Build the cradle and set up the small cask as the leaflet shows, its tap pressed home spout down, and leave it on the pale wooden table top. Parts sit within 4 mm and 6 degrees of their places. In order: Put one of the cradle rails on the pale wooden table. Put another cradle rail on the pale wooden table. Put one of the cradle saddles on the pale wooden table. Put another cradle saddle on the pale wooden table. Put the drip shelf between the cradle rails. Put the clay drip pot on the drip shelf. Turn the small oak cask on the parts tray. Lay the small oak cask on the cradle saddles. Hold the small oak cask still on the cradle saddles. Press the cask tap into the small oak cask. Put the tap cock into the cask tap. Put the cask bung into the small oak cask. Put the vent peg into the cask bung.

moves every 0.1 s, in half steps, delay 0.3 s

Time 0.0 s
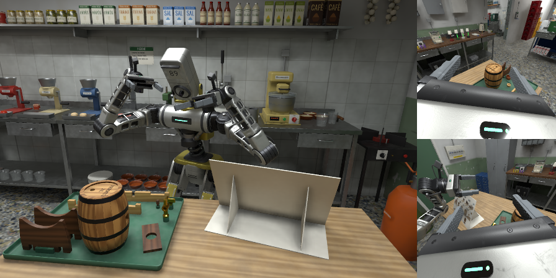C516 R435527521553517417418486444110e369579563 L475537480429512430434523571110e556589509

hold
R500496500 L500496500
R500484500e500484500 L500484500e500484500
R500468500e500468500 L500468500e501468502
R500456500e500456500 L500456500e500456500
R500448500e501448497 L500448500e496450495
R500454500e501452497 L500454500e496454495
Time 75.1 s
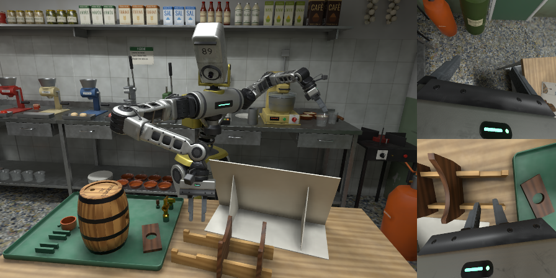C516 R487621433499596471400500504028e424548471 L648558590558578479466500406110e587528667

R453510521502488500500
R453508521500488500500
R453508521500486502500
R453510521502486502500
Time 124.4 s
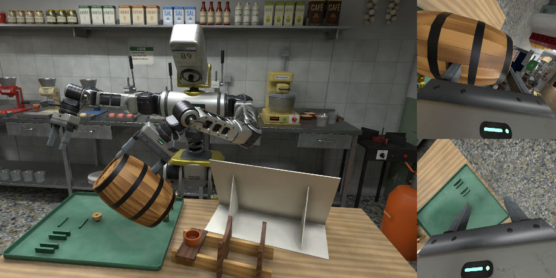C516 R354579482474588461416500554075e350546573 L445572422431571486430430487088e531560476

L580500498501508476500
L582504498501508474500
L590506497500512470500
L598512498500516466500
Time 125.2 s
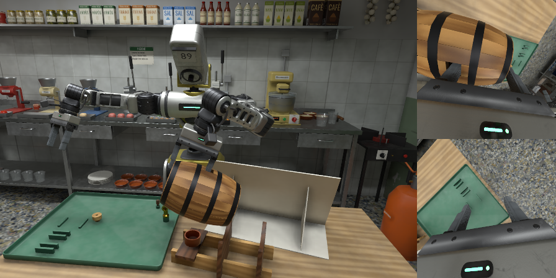C516 R354579482474588461416500554075e350546573 L485575420468595501406468506088e541549475

L578520499494520470500
L550530498495514478500
L522538499
L504536502
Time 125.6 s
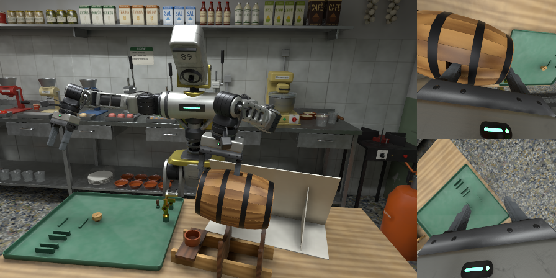C516 R354579482474588461416500554075e350546572 L506580419492600501403492524088e547546476

L502528502
L500514500498500496500
L500506500
hold
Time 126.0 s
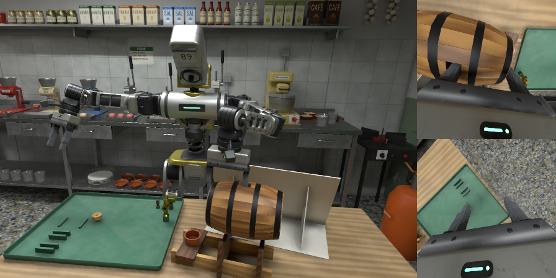C516 R354579482474588461416500554075e350546572 L510589419498600501404498528088e551551477

L500496502499500494500
hold
hold
hold
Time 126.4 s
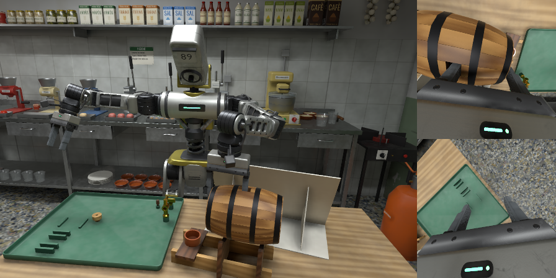C516 R354579482474588461416500554075e350546572 L510592419498600500404498528088e552552477

hold
L500492502499500494500
L500490502
hold
L502492502
L502494502
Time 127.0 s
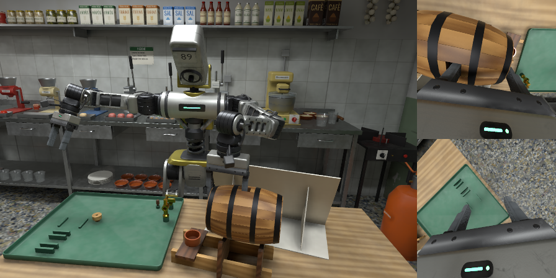C516 R354579482474588461416500554075e350546572 L510592419500600500404500528088e551552477

hold
hold
L502500502498500498500
L502508504496500502500
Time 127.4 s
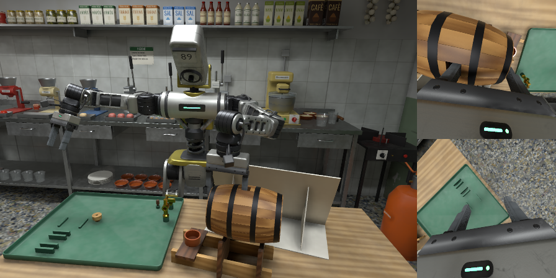C516 R354579482474588461416500554075e350546572 L510591419500600501404500528088e551552477

L502510504
L502506502
L500502500
L500504500
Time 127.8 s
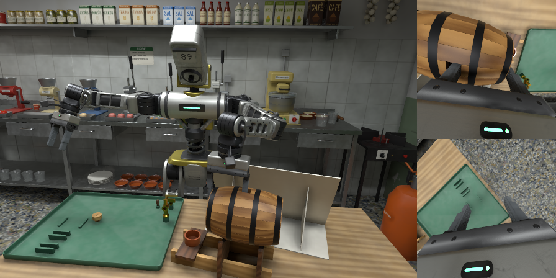C516 R354579482474588461416500554075e350546572 L511594420497600499404498528088e553553477

L500502502
L502500502500500498500
hold
L500498500
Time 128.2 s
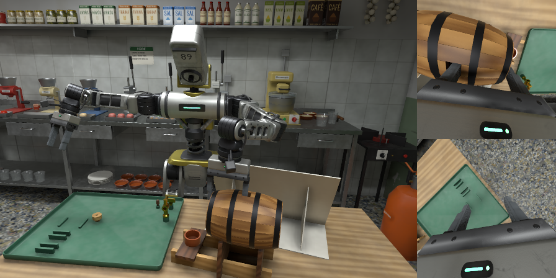C516 R354579482474588461416500554075e350546572 L511596420497600499404498528088e553555478

hold
hold
hold
R520506498502498498460 L500502500500502502510
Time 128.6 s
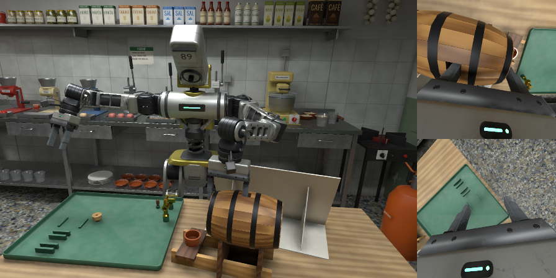C516 R354579482474588461416500554075e350546572 L511596420498600500404498528088e553555478

R540512495504494498460 L500502500500502502507
R550514494506492497460
R554516494508494497487 L502500500
R556516493507494495500 L502482500
R556516493505492495500 L502462500
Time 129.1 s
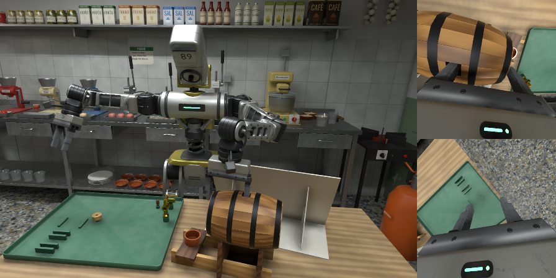C516 R358580482476589461415500553045e350546571 L511596420497600500404497528095e554555478

R556516493506492497500 L500446502500498500500
R554516494508492497500 L502440500500494500500e496462497
R554516494507492495500 L506454499502478500500
R554516494506494497500 L510470499502458500500
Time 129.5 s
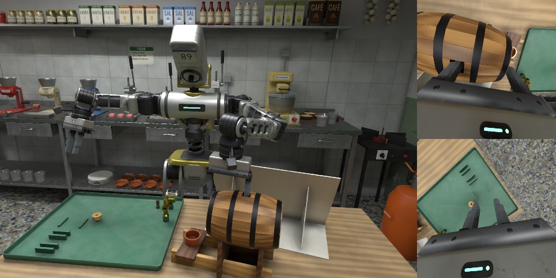C516 R370584480481592465412500548032e349547563 L511592420497600500404497528095e553553478

R554516494506494497500 L510486497500448500500
R554514494508492497500 L511494495500444498500
R554516494508492497500 L512498497500442498500
R556516493505492495500 L512500497500442500500
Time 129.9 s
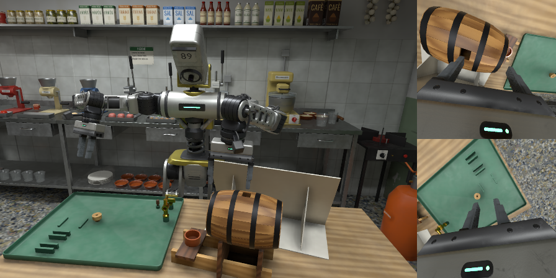C516 R382587479485594468410500543032e349548554 L512582420497600500401497511095e553548477

R556516493508492497500e510504450 L512500497500442500500
R556516493508492497500 L512500497502442500500
R556516493506494497500 L512500497502442500500
R554516496508494497500 L512500497500442500500
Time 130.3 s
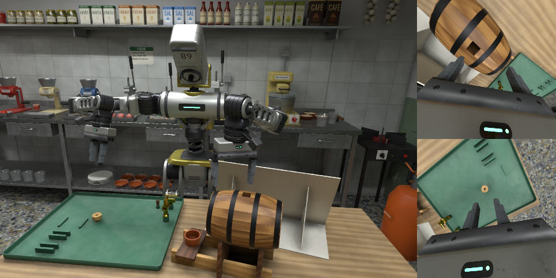C516 R394591477489595472407500538032e351551543 L515581419498600498405497468095e554548477

R554514494508492497500 L514498496500442500500
R554516494506492497500 L514498496500442500500
R554516494506494497500 L514498496502440500500
R554514494508494497500 L512498497502442500500e502494500
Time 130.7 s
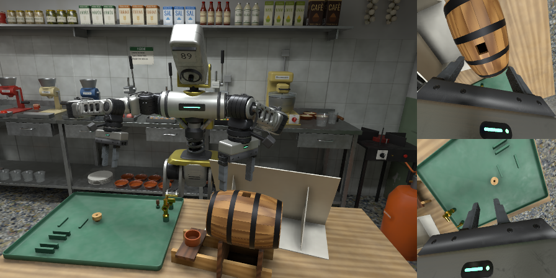C516 R407594476492597478406500533032e354552531 L517581418499600498429498429095e554548478

R554516494508492497500 L512498497500442500500e504494502
R552516496506492499500 L516498496500442500503
R554516494506492499500 L516500496500442500500
R556514493508492497500 L516498496500442500500
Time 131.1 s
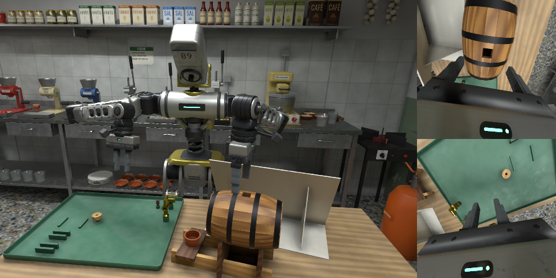C516 R419598474495598482404500528032e360555520 L520581417500600498467498406095e554548478

R554516494508494497500 L518498496502442500500
R554516494508494497500e536504463 L518498496502442500500
R554516494506492497500 L518498496500442500500
R554514494506492499500 L520500496500442500500
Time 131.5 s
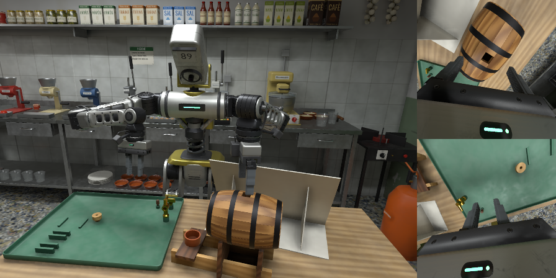C516 R431601473497599488402500522032e368558510 L524580416500600498512498401098e555548478

R554514496508492499500 L522498495500442500500
R554514494508492499500 L523498493500442500500
R552516494506494499500 L527498493500442500500
R550518496506494499500 L527496493500442500500
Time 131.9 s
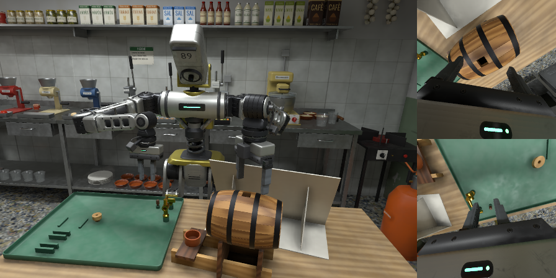C516 R443605471499600493401500516032e377559502 L528580415501600499554499416098e556548478

R538530495504496498500 L529496492500446500500
R522540497502496498500 L527500493500454500500
R510534499 L519514494500468500500
R504520500500500500500 L510526497500482500500
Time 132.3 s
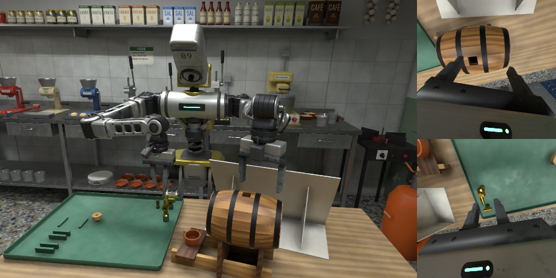C516 R454608470499600499401499511032e387561495 L534580413501600499586499448098e556548478

R500510500 L504526500e510508503
R498504500 L502516500500498500500
L500506500
hold
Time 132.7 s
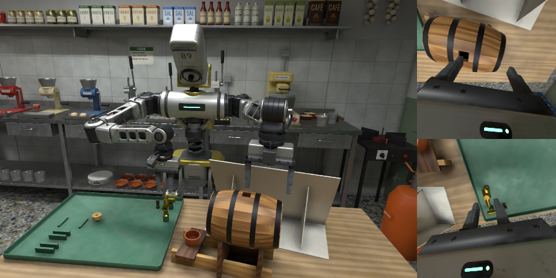C516 R457615469500600500400500509032e390565495 L538582412501600500596499472098e557549478

hold
hold
hold
hold
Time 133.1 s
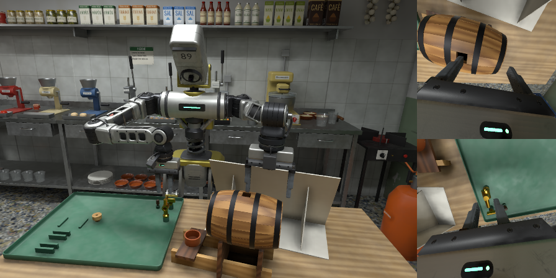C516 R457616469500600500400500510032e390565495 L538584412501600500596499473098e558549479

hold
L500502498
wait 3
R502518502500498500500 L500508500
R502536502 L498518498500502502500
R500546500 L500522498
R500546500 L500520498
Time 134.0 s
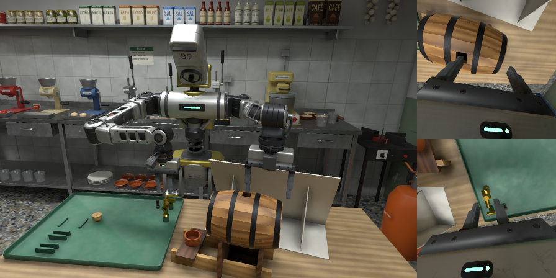C516 R457616469500600500400500510032e390565495 L538585412501600500596499473098e557549479

R500536500 L500520500
R500526502500498500468 L500524500
R500514500 L500528500
L500528498
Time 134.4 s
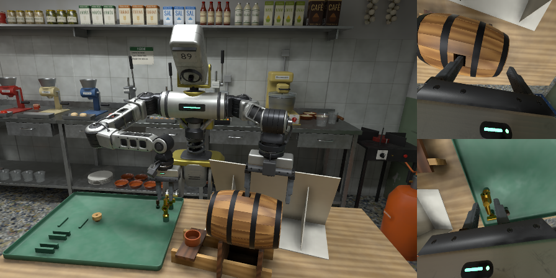C516 R457625470500600500400500509032e390570496 L538589412500600500596500472098e558552479

L500522498
L500514498
L500508498500500500460
L498502500500500500460
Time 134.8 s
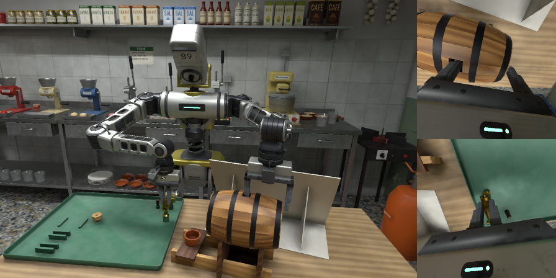C516 R457628470500600500400500508013e390571496 L538594412500600500596500472098e558555479

L500500500500498498460
L500500498500498500490
L500500498500500500490
L500500498500500500490
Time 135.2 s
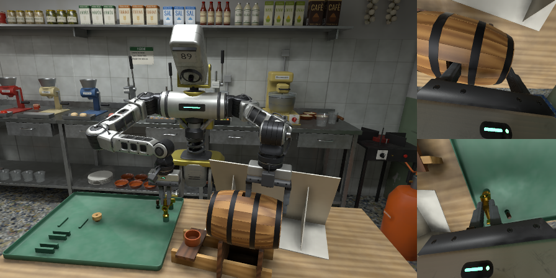C516 R457628470500600500400500508013e390571496 L538596412500600500596500472088e559556479

hold
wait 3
R500484500
R500464498500500498500
R501444494497496494500
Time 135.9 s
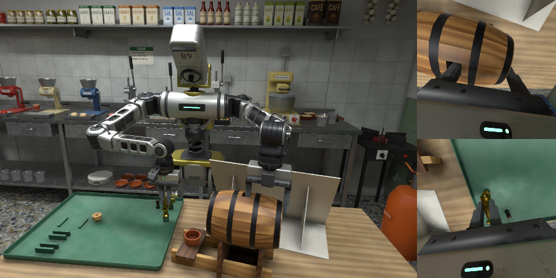C516 R457628470500600500400500508013e390571496 L538596412500600500596500472088e558556479

R502438486493488489500
R505450471485476478500
R505468457480468468500
R504484449478464468500
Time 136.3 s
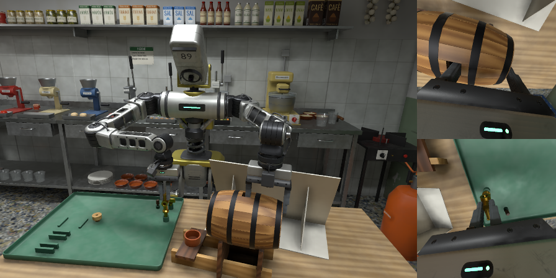C516 R457621469502600499400502507013e389568496 L538596412500600500596500472088e558556479

R504492447477464473500
R504498447477466477500
R506502451477466477500
R510504452477464473500
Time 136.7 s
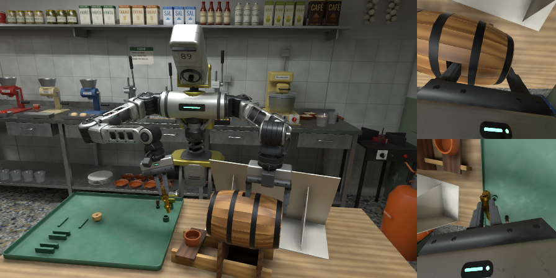C516 R458613461524596488404522483013e381567500 L538596412500600500596500472088e558556479

R513506456474464467500
R515506460473466463500
R518506464473468461500
R520504465469472461500
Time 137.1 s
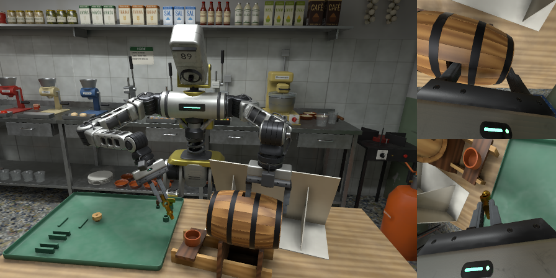C516 R460614450546587481418533454013e378571504 L538596412500600500596500472088e558556479

R522504469467476462500
R522504469463480462500
R523502471457486463500
R525500473456490465500
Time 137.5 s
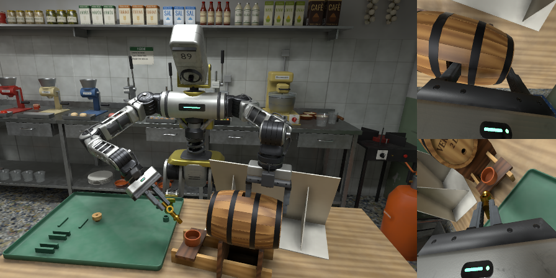C516 R463615441573565479443541428013e378580509 L538596412500600500596500472088e558556479

R525500475454490467500
R525500477454492467500
R524498479454494471500
R526498483461496478500
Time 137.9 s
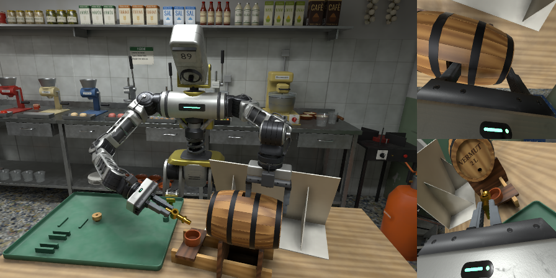C516 R469615435590534474463529412013e386593513 L538596412500600500596500472088e558556479

R531498486472496483500
R535500488485498490500
R533498490
R523498493
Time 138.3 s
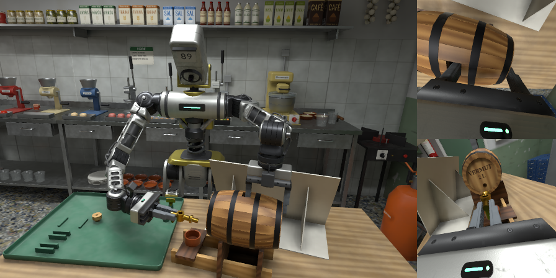C516 R474615430596505472472505404013e400603514 L538596412500600500596500472088e558556479

R514500496
R508500499
hold
hold
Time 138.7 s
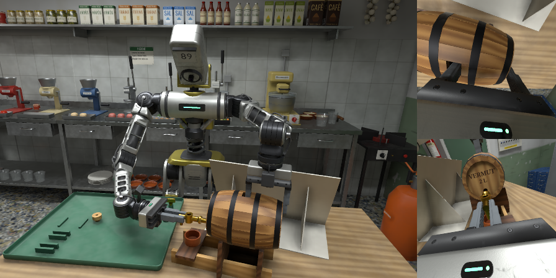C516 R481615428596499472472500404013e408603511 L538596412500600500596500472088e558556479

hold
hold
R508498499500498498500 L500504500
R516498498500498496500 L500506500
R518498496
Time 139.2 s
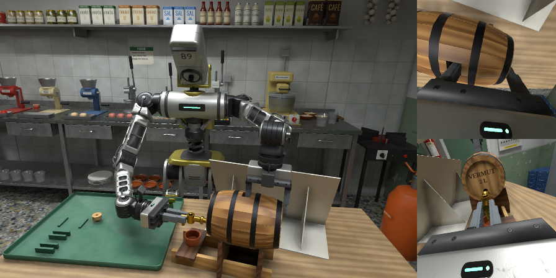C516 R482615428596500472472500404013e408603511 L538596412500600500596500472088e558556479

R514500496
R512500497
R512500497
hold
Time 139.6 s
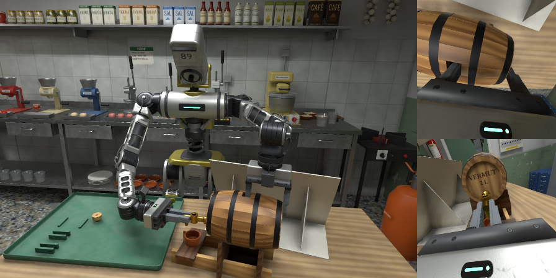C516 R484615427596498473473500404013e411603510 L538596412500600500596500472088e558556479

hold
hold
R506500497
R514498496
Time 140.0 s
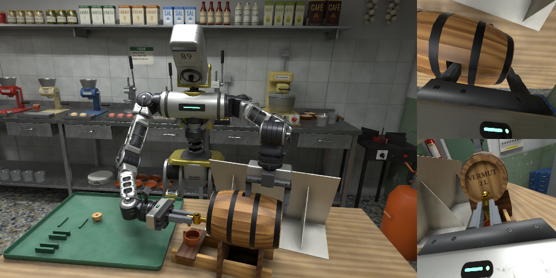C516 R486615427596498473473500404013e412603509 L538596412500600500596500472088e558556479

R516498496
R514500496
R512500497 L498508500
R510498497 L496510500
R512498497 L492512501
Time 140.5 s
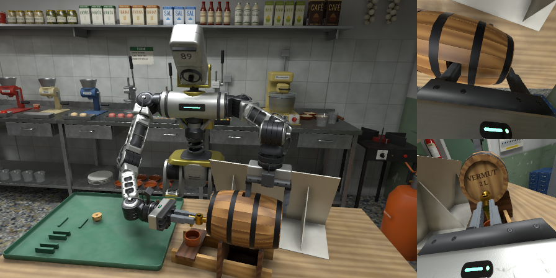C516 R488615426596498473473500404013e414602508 L538596412500600500596500472088e558556479

R516498496 L490512501
R520498496 L488514501
R524498495 L484516502
R526498495 L482518502
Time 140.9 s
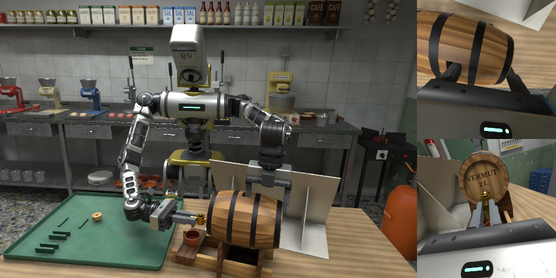C516 R489615426596498473473500404013e415602508 L538596412500600499596499472088e558556479

R526498495 L480520502
R524498495 L478520503
hold
L478520503502502504500
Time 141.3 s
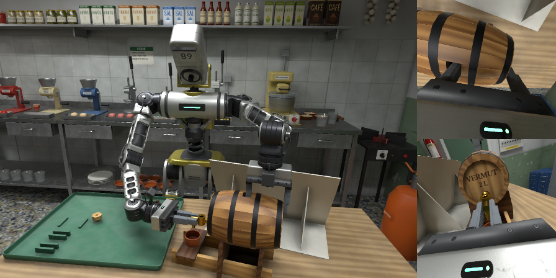C516 R490615425596498473473500404013e416601507 L538596412501600499596498473088e559556479

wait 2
R516498498 L480516502
R510498499 L484514502
R506498501 L488512501
R500498502 L492508501
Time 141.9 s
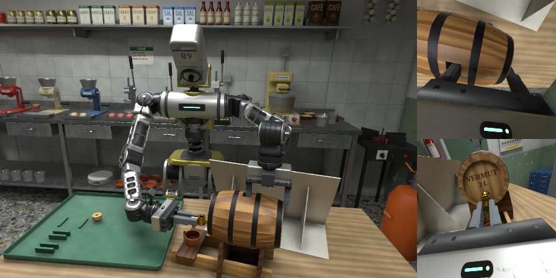C516 R491615425596498473473500404013e416601507 L538596412502600498596497473088e559556480

R498498502 L496506498
R496498502 L500504498
R494500503
R494500501 L502504498
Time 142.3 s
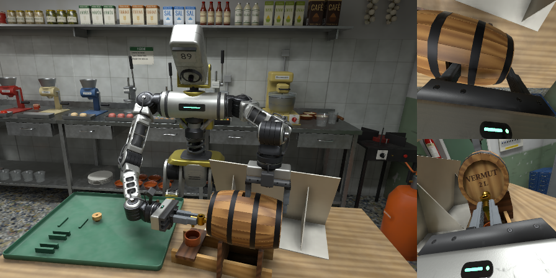C516 R490615426596499473473500404013e415602508 L538596412502600499596498473088e559556479

R492500501
hold
R492502501
hold
hold
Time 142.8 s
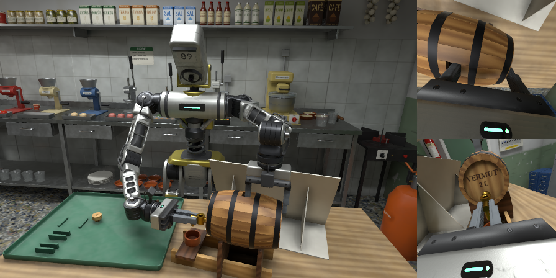C516 R490615426596499473473500404013e414602508 L538596412501600499596499472088e558556479

R496502498 L504502500
R500502498500498500516 L502498500500500502510
L502498498500500502507
hold
hold
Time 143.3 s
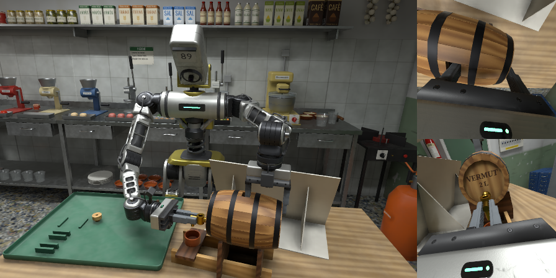C516 R490615426596498473473500404013e415602508 L538596412501600499596499472089e558556479

R496502500 L498496500
R481502506 L498482500
R461502511 L500462500
R447502514 L500446500
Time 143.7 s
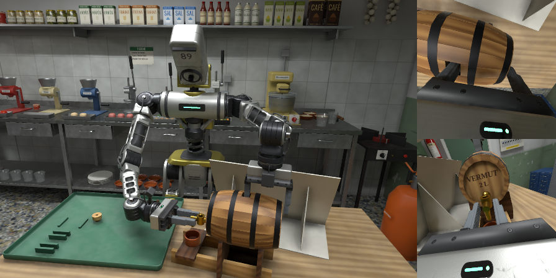C516 R490615426596498474474500403029e415602507 L538596412501600499596499472095e558556479

R442502519500500502500 L502440504502502500500
R453504530503498512500 L515446520504514500500
R469504542507496521500 L529456541504528500500e551482518
R480506551507496527500 L546466563506542497500
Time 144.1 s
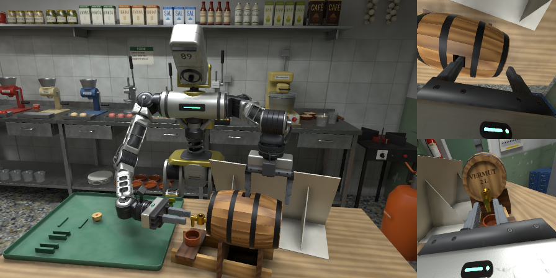C516 R481615428596499474474500404029e409603510 L538587412501600500596499472095e558552479

R482506553506496530497 L556474578507552495500
R482508554508494531500e463490510 L558482582509556495500e589464556
R482506553508494531500e438466507 L558486580509556493500e586444564
R482506554506496532500 L553492572509548495500e565462557
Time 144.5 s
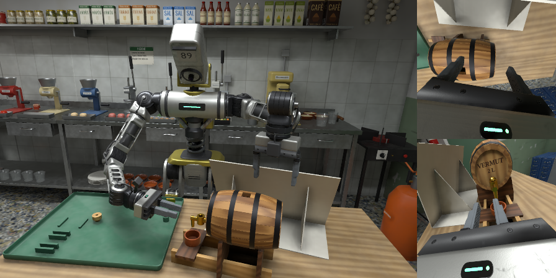C516 R474616438596516476476500403028e395602517 L546578422503600503586499449095e567548482

R478508553506494532500 L544498561507540495500e550476550
R480506553506494532500 L545500557505540495500e547476553
R480506553506494532500 L549502559505542493500e545482557
R480506553506494532500 L558508564505548491500
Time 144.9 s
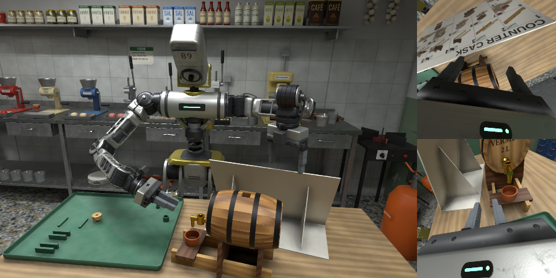C516 R470618450590540481479500402026e381595520 L558575438509599506560499420095e584541495

R478506553506494532500 L564514567505554491500
R478504553506496532500 L568520566503554492500
R478504553506496532500 L570522562501554490500
R478504553506494532500 L569526558501556490500
